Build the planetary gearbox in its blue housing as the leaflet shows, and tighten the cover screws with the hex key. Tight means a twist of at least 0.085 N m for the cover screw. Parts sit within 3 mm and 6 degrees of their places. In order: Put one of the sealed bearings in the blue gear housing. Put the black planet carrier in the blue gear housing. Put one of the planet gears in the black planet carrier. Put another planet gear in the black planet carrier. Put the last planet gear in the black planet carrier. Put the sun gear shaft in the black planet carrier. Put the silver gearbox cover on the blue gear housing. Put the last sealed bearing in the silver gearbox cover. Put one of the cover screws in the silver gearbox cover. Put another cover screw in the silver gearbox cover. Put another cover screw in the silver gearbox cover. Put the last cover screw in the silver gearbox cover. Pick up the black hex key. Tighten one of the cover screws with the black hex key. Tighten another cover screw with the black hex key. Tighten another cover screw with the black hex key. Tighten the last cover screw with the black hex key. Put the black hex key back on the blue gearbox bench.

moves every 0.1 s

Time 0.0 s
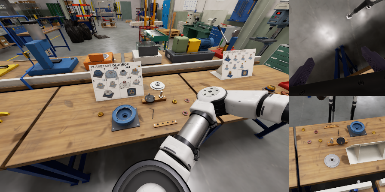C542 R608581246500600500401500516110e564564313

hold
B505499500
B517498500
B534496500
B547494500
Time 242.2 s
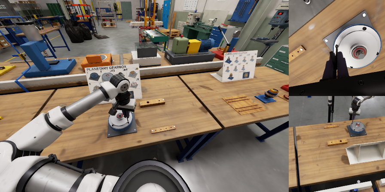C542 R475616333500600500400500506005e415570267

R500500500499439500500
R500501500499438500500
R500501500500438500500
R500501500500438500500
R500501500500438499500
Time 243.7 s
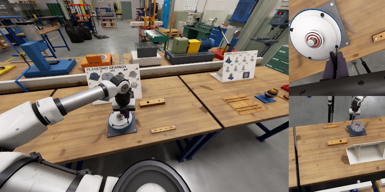C542 R475617333500600501599500514005e419550262

R500500500499437500500e500500501
R500501500499437500500e501498501
R500501500500437500500e499502501
R500501500500438500500
R500502500500441500500e499504501
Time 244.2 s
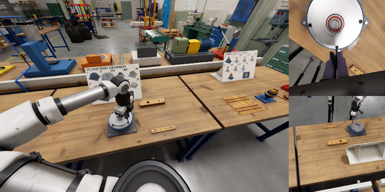C542 R475618333500600501531499595005e419549262

R500506500499455500500e497510503
R501511500499472500500
R500509500500487500500
hold
R500500500
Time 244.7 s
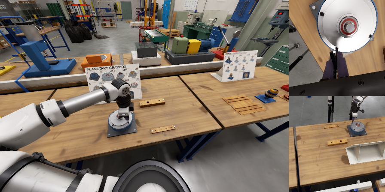C542 R475621333500600501495499600005e418552263

hold
R500500500499504500500
R500500500500524500500
R500500500500547500500
R500500500501559500500
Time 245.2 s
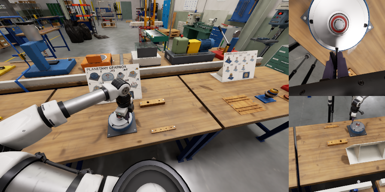C542 R475621333500600500538500592005e418554264

R500500500501561500500
R500500500501561500500e495521501
R500500500500562500500
R500500500500562500500
R500500500500562500500
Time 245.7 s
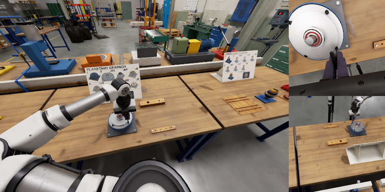C542 R475621333500600500600500507005e416563265

R500500500501561499500
R499500500501561499500
R500500500500562500500
R500500500500562500500
R500500500500562500500e499515503
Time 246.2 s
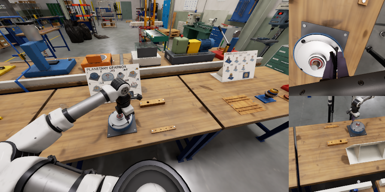C542 R475621333501600500551499414005e415570266

R500500500501562500500
R500500500501562500500
R500500500500562500500
R500500500500561500500
R500500500500562500500e500493500
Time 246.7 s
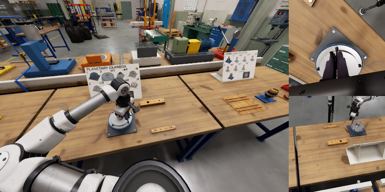C542 R475621333501600499447500416005e415576267

R500500500501562500500
R500500500501562501500
R500501500501562501500
R500501500500562500500
R500500500500561500500
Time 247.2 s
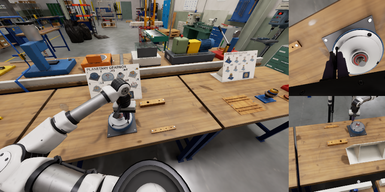C542 R475621333500600500401500511005e415577267

R500500500500557500500
R500500500500537500500
R500500500500515500500
hold
hold
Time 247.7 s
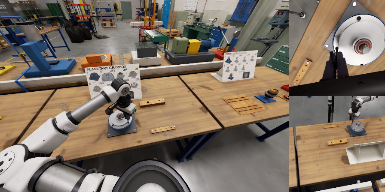C542 R475621333500600500415500552005e415579268

R499491500500486500500e499482496
R499484500500470500500e500466495
R500486500500454500500e501467495
R501495500500444500500
R500501500500439500500
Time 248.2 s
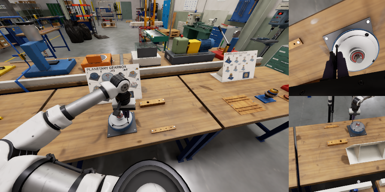C542 R475617333499600500401499484005e416567266

R500501500499438499500
R500500500500438499500
R499500500500438500500
R500501499499438500500
R500501500499437499500e502489498
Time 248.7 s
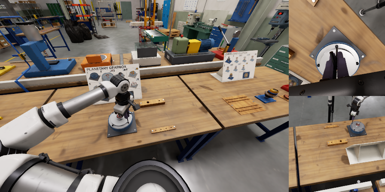C542 R475617333500600499470499404005e417559264

R500501500500437500500
R500500500500438500500
R500500499500438500500
R500500500500438500500
R500501500499438500500e505483498
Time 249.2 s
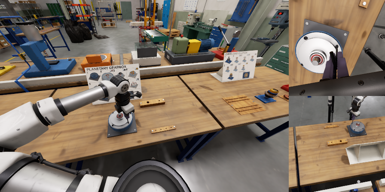C542 R475617333500600500573500432005e419551263

R501500500500438499500e503492499
R500500500500437500500e498506500
R500500500500437500500
R500501500499438500500e499503501
R500501500499438500500e500501501
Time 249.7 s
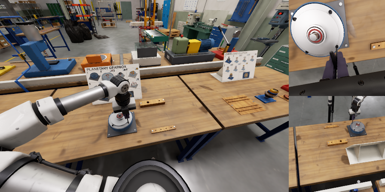C542 R475618333500600500593500536005e419549262

R500501500500438500500e499503501
R500500500500437500500e500501501
R501500500500437500500
R500502500499441500500e500501502
R500507500499456500500e498509504
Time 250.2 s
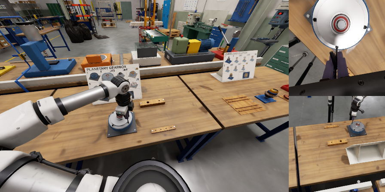C542 R475618333500600500513500599005e419549263

R500511500500472500500e497509503
R500509500500487500500
hold
hold
R500501500500524500500
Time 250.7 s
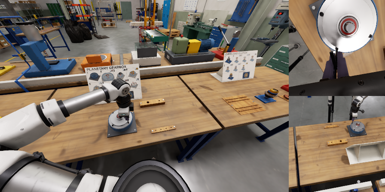C542 R475621333500600500498500600005e419552263

R500501500500549500500
R500501500500561500500
R500501500501562500500
R500501500501562500500
R500501500501562500500e496520501
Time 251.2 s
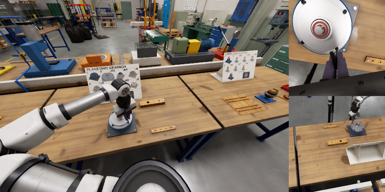C542 R475621333500600501587500550005e417559264

R500501500500563500500
R500501500500563500500
R500501500500562500500
R500501500500562500500
R499501500500562500500e498517502
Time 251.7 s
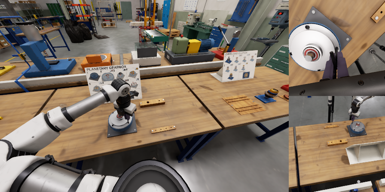C542 R475621333500600500583500444005e416567265

R499500500500562499500
R499500500500562500500
R500501500500562500500
R500501500500562500500
R500501500500562500500
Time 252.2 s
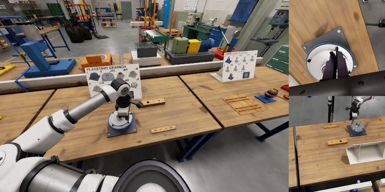C542 R475621333501600500487500401005e415574266

R500501500501562500500
R500500500501562500500e500501501
R500500500500562500500e500493500
R500501500500561501500
R500501500501561501500
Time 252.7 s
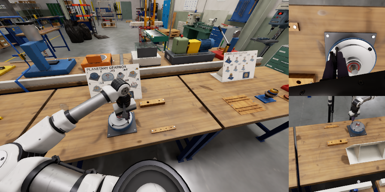C542 R475621333500600500406500466005e415575267

R500501500501562500500
R500501500500562500500
R500500500500557501500
R500500500500537501500
R500500500500515500500
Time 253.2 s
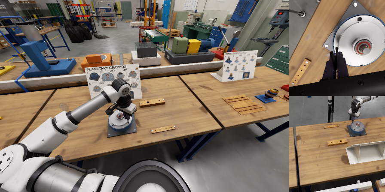C542 R475621333499600500414499551005e415578268

hold
hold
R499492500500485500500
R499484500500469500500e500475497
R500486500500454500500e500464493
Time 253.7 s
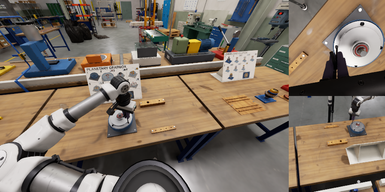C542 R475617333499600500403499525005e415574267

R500495500500444500500e502470495
R500501500499439499500e502481496
R500501500499438499500
R500500500500438500500
R500500500500438500500
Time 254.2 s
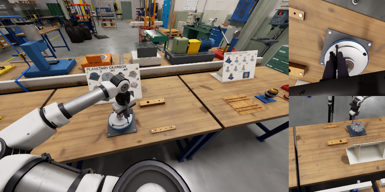C542 R475617333500600500433500426005e416562265

R500501500500438500500
R500501500500438500500e501492498
R500500500500438500500
R500500499500438499500
R500501499500437499500
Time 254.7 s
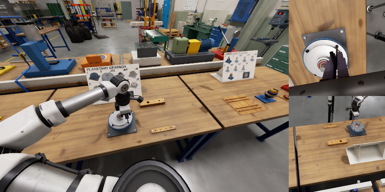C542 R475617333500600500537500407005e417555263

R500501500499437499500
R500500500499438500500
R500500500499438500500e504488499
R500500500500438500500e499504500
R500501500500438500500e499503500
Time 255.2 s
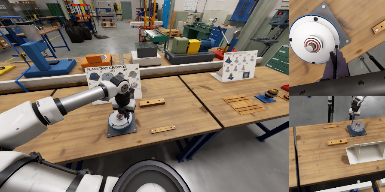C542 R475618333501600500600499492005e419549262

R500501500500438500500e499503501
R501501500499437500500e500500501
R501500500499437500500e499501501
R500500500499438500500e500501501
R500501500500438500500e501497500
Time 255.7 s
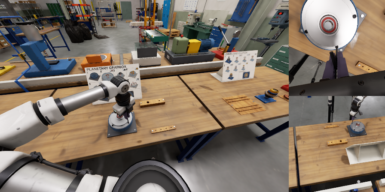C542 R475618333500600500551500586005e419550263

R500502500500440500500e499504501
R500506500500455500500
R500511500499473500500e499506504
R500509500499487500500
hold
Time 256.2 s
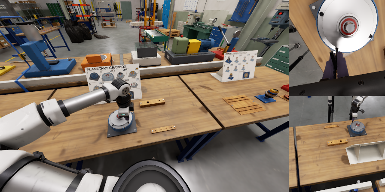C542 R475621333500600500495500600005e419551263

R500501500
hold
R500501500500504500500
R500501500500523500500
R500501500501544500500
